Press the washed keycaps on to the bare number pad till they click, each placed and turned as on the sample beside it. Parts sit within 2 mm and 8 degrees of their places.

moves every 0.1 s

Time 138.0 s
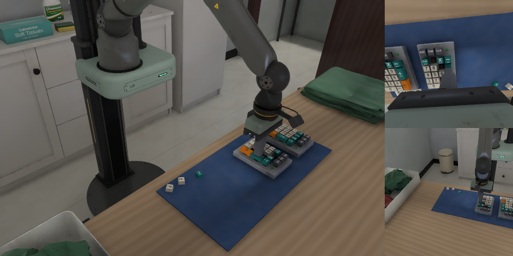C535 R544638420500600500430500429000e488524463

R500510500
R500514500
R500518500
R500518500
hold
hold
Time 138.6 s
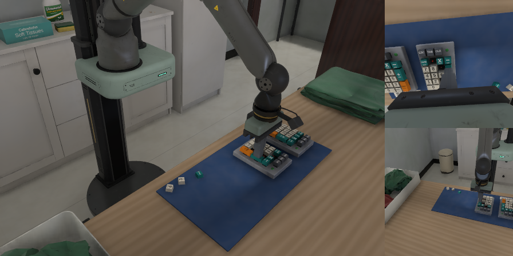C535 R544639420500600500430500429000e489524462

hold
R500506500
R499496500500500500510
R491492496500497499507
R479491491500494498500
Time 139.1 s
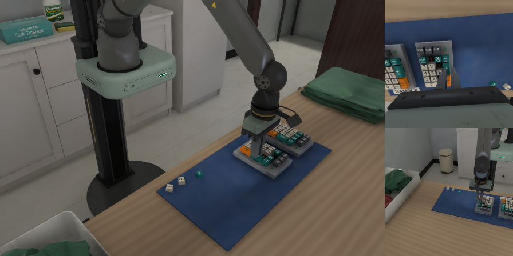C535 R541637418500600500432500426004e487523462

R463493484499490497500
R449495479499485497510
R443499476499484497500
R442504475499484496505
R443506477499483496500
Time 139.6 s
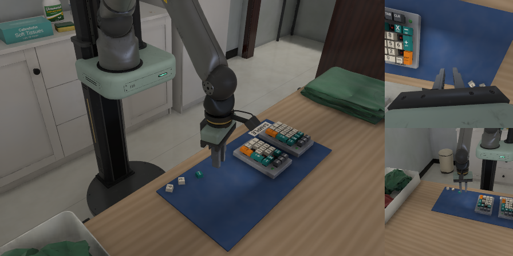C535 R513637406507600499456503410019e467515454

R443505476498483497505
R443506476497483497500
R445507478498484496500
R458507483498488497500
R474506489499493499500
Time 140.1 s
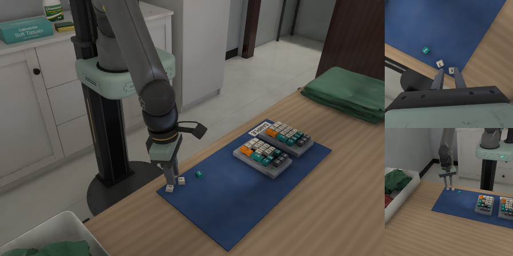C535 R486640395514599498482501402024e443515446

R488504495499496500500
hold
R500500500500500500500
hold
R501501499
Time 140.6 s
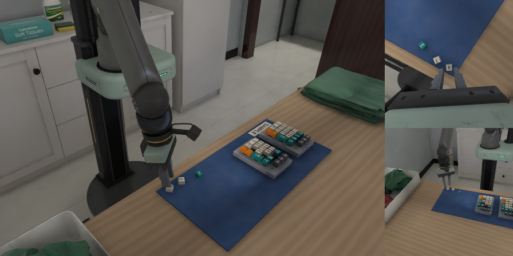C535 R483641394514599498484500401024e440516445

R503508499500501500500
R504515499500502500500
R503515499
R502511500
R501506500
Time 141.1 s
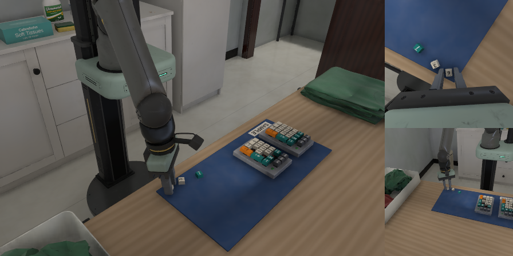C535 R485647394514599498482500402024e443520442

R501502500500500500483
R500500500
hold
hold
R500498500
R499489500
